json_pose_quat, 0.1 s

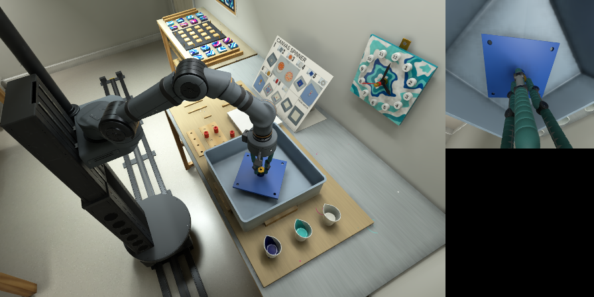R 542 -335 912, 1 0 -100, 100 6 1, 27. Base. Camera 228 -807 1737, 21 60 -77, 90 -43 -9
{"arm": {"position": [0.542, -0.335, 0.912], "rotation": [0.003, 0.687, 0.727, 0.002], "gripper": 0.027}, "base": [0.000, 0.000, 0.000]}

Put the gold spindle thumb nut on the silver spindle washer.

{"arm": {"position": [0.541, -0.334, 0.909], "rotation": [-0.001, 0.810, 0.587, 0.003], "gripper": 0.019}}
